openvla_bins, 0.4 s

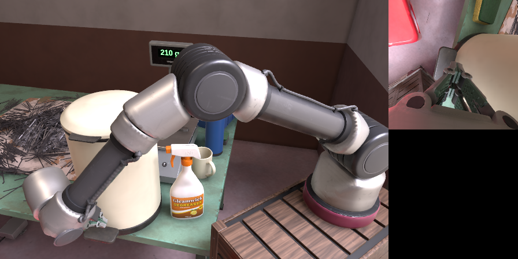R -269 251 795, 10 51 85, 20 -85 48, 0. Camera 728, 1 -85 -52

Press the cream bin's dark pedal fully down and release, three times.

127 136 134 128 128 128 0
